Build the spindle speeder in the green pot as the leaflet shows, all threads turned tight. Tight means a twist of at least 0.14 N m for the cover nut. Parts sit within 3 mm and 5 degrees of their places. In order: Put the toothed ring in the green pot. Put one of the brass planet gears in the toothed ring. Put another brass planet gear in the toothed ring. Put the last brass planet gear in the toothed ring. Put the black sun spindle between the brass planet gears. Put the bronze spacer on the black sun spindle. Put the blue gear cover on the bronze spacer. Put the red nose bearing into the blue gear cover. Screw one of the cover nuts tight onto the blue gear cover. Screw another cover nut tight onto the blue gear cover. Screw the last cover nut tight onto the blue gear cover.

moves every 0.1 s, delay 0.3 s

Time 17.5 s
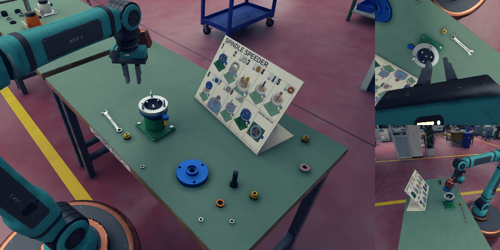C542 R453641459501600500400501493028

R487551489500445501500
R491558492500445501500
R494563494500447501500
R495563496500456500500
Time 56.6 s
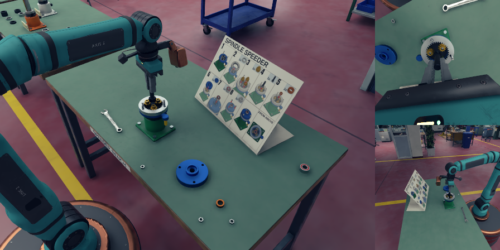C542 R469650465500600500444500583015

R500506499
R500506500
R499506500
R499506499
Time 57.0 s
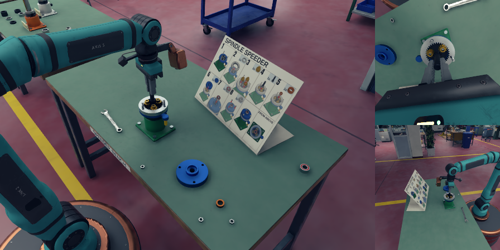C542 R469653465500600500444500583015

R499506499
R499506499
R499506499
R499505499
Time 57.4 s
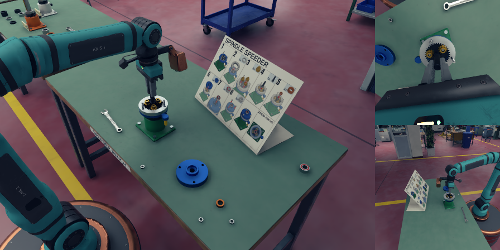C542 R469655465500600500444500583015

hold
hold
hold
R500500499500500500523
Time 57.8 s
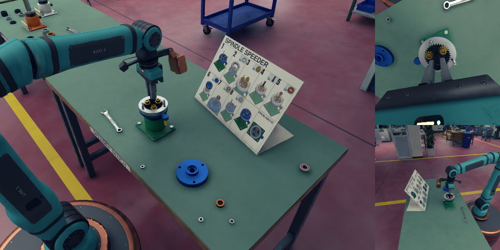C542 R469657465501600500444500583015

hold
hold
R499499499
hold
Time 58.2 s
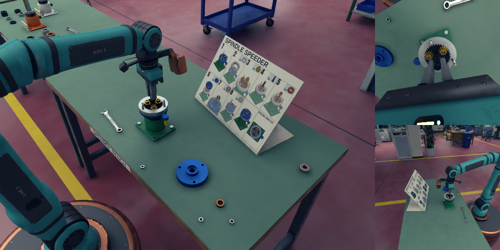C542 R469658465501600500444500583038

R499491499
R500481499
R506474490
R516473476
R527484458
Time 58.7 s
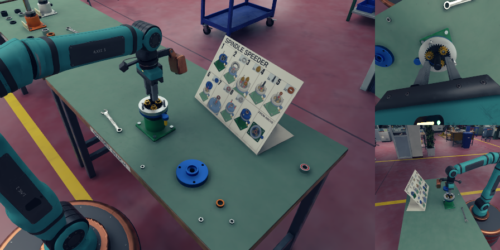C542 R469655465501600500444500583038

R536499445
R541514437
R543522434499499500500
R544526433
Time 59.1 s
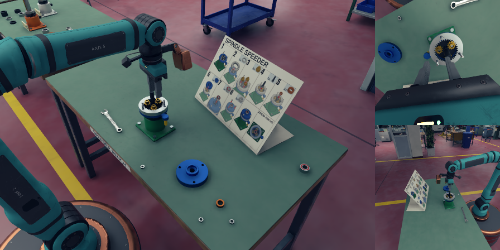C542 R476650454500600501444500583038

R544526433
R544527432
R544527432
R544527432499499499500
